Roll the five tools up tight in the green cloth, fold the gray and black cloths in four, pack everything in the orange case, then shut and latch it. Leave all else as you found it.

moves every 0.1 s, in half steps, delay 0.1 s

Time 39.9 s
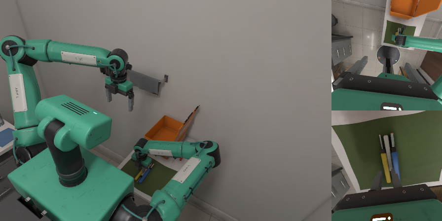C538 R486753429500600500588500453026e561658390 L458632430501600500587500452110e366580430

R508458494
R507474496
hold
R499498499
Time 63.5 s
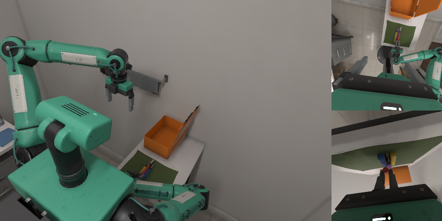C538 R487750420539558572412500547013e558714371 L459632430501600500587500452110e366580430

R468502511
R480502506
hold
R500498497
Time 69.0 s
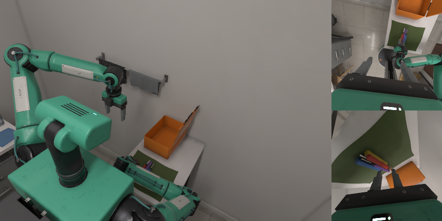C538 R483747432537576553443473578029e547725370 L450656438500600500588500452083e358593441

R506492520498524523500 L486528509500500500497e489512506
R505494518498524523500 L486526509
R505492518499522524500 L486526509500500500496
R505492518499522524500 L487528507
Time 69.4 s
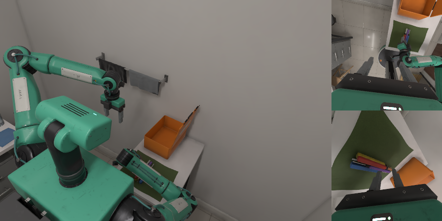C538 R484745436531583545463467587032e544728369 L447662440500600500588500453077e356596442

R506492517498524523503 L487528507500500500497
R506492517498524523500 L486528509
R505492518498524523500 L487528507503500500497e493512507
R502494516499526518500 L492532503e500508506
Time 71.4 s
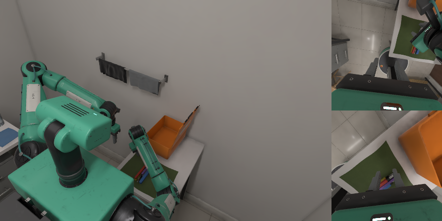C538 R483744454511598515582482555035e524730378 L441706443501600502588500452048e355619458

R497498511497534511500e482498507 L498540493
R496502510497534509500e483496509 L505540489504500498500
R493504507497534506500e487494510 L511538486506500497496e522530518
R490504507497534506500e487494510 L515538484
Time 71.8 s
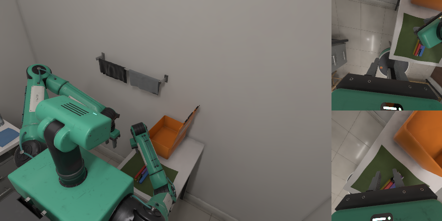C538 R482744457507599511594490532035e520730379 L441715442502600504588500452045e357624461

R490504507497532506500e486494512 L514540486503500497500
R490506507497532506500e485494510 L514538486506500497500
R490506507496534504500e483494509 L514538483506500497497
R490504507496534504500e483494509 L515538481506500497500e529540519
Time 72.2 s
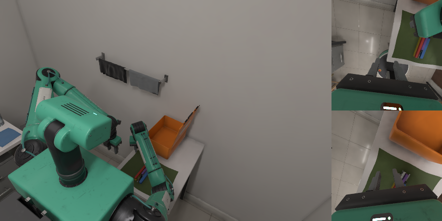C538 R480746460505600507600495507035e517729382 L444724440504600507588500452041e364629465

R492506506497534506500e490492510 L514540483506500497500e520556519
R490506507497534506500e500490511 L515540484506500497500e526548516
R490506507496532504500e502486513 L515538484506500497496e531534513
R492506506496532504500e502484513 L515538484506500497500e533530512
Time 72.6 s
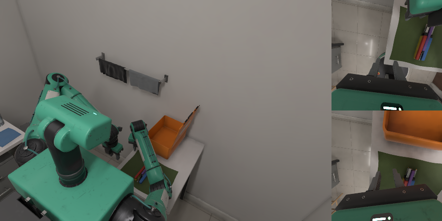C538 R477747462502600503598498480035e515727384 L447734437506599511588500452038e370638469

R492504506497532506500e503486511 L515538484e534530511
R494508503499522504500e507490507 L515536487503500497500e531528508
R497510500500510500500e510494504 L515532493503500497500
R499510499500506500500e509494503 L515528493504500498500
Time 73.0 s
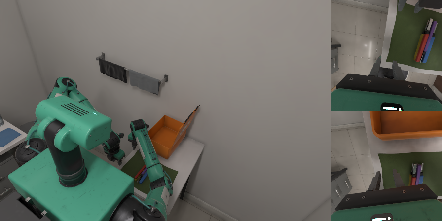C538 R475749463500600500591500459035e516725386 L450742434508599514588500453034e378645471

R497510500501506501500e509496503 L517528491504500498500
R499512499e509494503 L517528494504500498500
R499514499500504500500e509494503 L517530494
R499512499500506500500e509494503 L518528495503500497500
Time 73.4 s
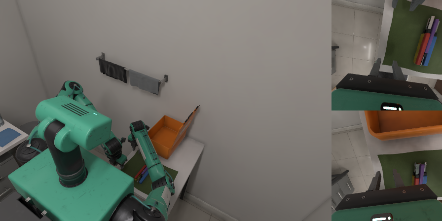C538 R475752464500600500590500456035e518724386 L454749433509598516588500453034e385650472

R499512499500506500500e509496503 L517526494503500497500
L511514494
L504504496
hold
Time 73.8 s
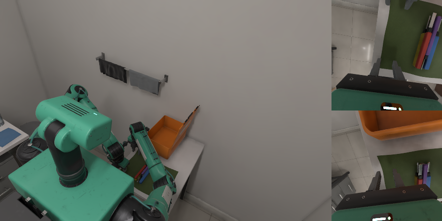C538 R475755464500600500588500452035e519723386 L457755432510598518588500453034e390655472

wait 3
R501498496
L501496496
R503500497
hold
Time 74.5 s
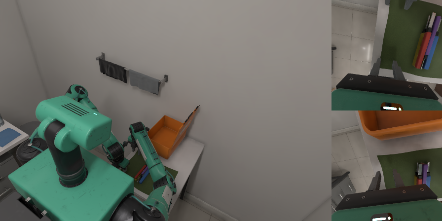C538 R475755464500600500588500452035e519723386 L457754432510598518588500453034e390655472

hold
hold
R500496497e513486507
R499496499e537464516
Re553448523
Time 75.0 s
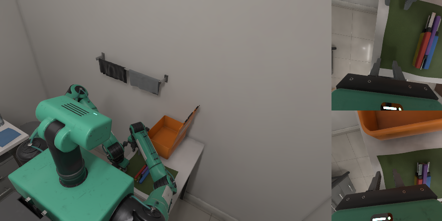C538 R475755464500600500588500452035e521722386 L457754432510598518588500453034e390655472

Re554440524
R501498496e550434526
Re544430526
Re537426525
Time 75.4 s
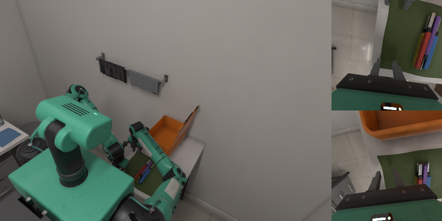C538 R475755464500600500588500452035e532710392 L457754432510598518588500453034e390655472

Re529424525
R500498497e523420525
R500498497e517422522
Re506452514
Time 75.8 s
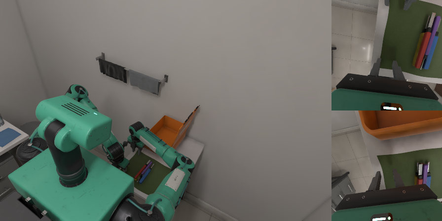C538 R475755464500600500588500452035e539693397 L457755432510598518588500453034e390655472

hold
hold
hold
R503506497 L500508497
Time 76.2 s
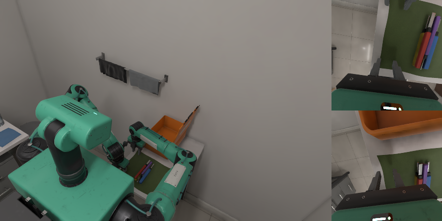C538 R475755464500600500588500452035e540687399 L457754432510598518588500453034e390655472

R504516496 L500516497
R504520496 L501518496
R504518496500498500500 L501518496
R506518494 L501520499503502500500
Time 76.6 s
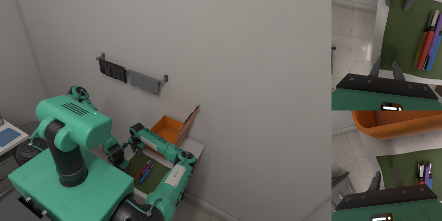C538 R475758464500600500588500452035e540689398 L457757432510598518588500453034e390657472

R506518494 L501518499
L500510497500500500500
hold
R500498497
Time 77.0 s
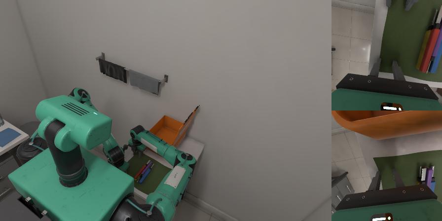C538 R476762463500600500588500453035e540690397 L458761432510598519588500452034e391660472

hold
hold
R501500499
R501502499 L501502499
R500504497
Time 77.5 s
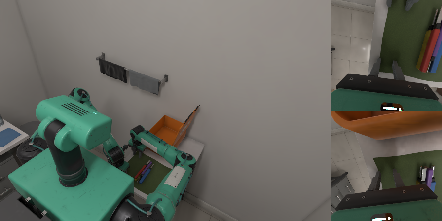C538 R476762463500600500588500453035e540691397 L458761432510598519588500452034e391660472

R500504497
R501504499
R500502500
hold
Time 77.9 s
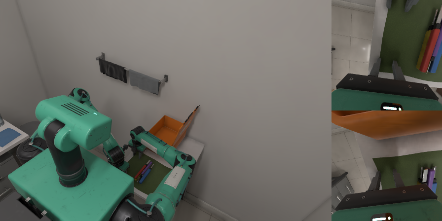C538 R476763463500600500588500453035e540691397 L458761432510598518588500452034e391660472

R500500497500500500497 L500502497
R500500497500500500496
hold
R501500499500500500503
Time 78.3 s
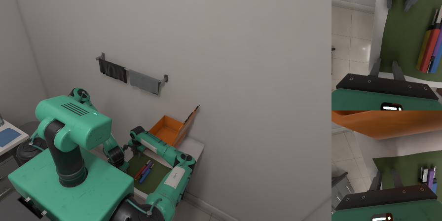C538 R476763463500600500588500453031e539691397 L458761432510598519588500452034e391660472

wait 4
R500502497
hold
R501502499500500500494 L500502497500500500494
R503504497 L503502497
